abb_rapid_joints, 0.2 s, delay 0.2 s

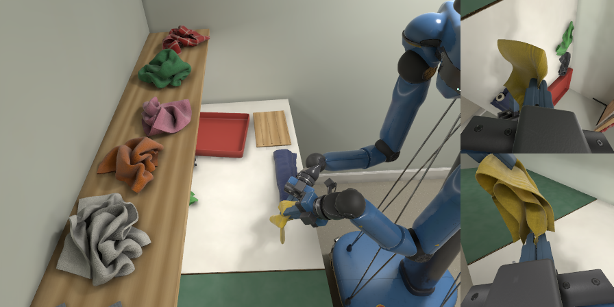R joints -19 -3 109 47 -46 -60, 523 61 904, 58 76 -29, 81 -54 21, 6. L joints 1 5 135 24 -96 69, 520 133 995, 63 -40 -66, 56 -35 75, 3. Torso joints 619. Base. Camera 630 775 1855, 6 -73 -68, -100 -1 -8
T_ROB_R: MoveAbsJ [-18.9,-3.5,109.2,46.8,-46.4,-60.1], vmax, fine, tool0;
T_ROB_R: g_MoveTo 5.5;
T_ROB_L: MoveAbsJ [1.2,4.7,135.4,24.5,-96.3,69.3], vmax, fine, tool0;
T_ROB_L: g_MoveTo 2.7;
Set_torso [618.7];
Set_base [0.0,0.0,0.0];

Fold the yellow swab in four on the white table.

T_ROB_R: MoveAbsJ [-19.6,-2.6,116.8,33.2,-50.6,-57.2], vmax, fine, tool0;
T_ROB_R: g_MoveTo 0.0;
T_ROB_L: MoveAbsJ [2.3,5.7,133.8,25.1,-96.1,67.8], vmax, fine, tool0;
T_ROB_L: g_MoveTo 4.2;
Set_base [0.1,0.0,0.0];
